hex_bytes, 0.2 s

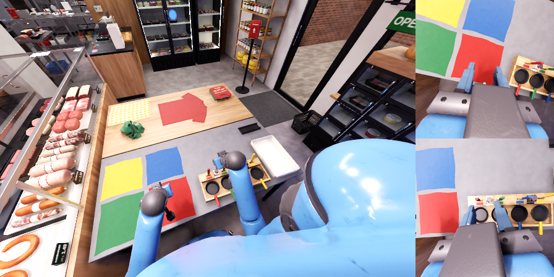R 59 638 381, -20 84 50, 90 -4 43, 43. L -209 648 229, -19 86 48, 90 -3 43, 43. Base. Camera 938, 0 77 64, 100 0 0

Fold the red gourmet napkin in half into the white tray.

7B769C88B8C17436B68A47FB7098EF8A875A6A789A800800800
